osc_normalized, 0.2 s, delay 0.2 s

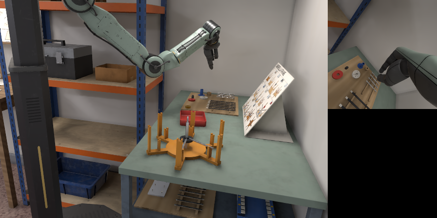R 793 94 223, 30 6 -95, 47 86 20, 0, tips 19 43 148, 22 70 151, 8 53 90, -13 48 80. Base. Camera -109 -1154 470, 42 85 -32, 90 -43 3

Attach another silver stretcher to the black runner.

[0.222, -0.001, -0.071, -0.102, -0.078, -0.143, 1.00, 0.000, 0.000, 0.000, 0.000, 0.000, 0.000, 0.000, 0.000, 0.000, 0.000, 0.000, 0.000, 0.000, 0.000, 0.000]
